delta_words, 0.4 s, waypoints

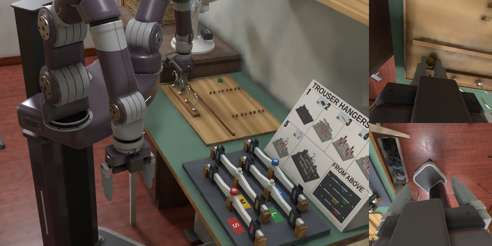R -94 720 841, 0 100 0, -86 0 -52, 94. L 39 900 1739, 0 100 1, 40 1 -92, 21. Base. Camera 931, 3 53 85, 100 -6 0

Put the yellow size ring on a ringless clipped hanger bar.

R near 1 tipaway 0 L right 9 up 83 near 21 tipaway 0 close 21 B500500500
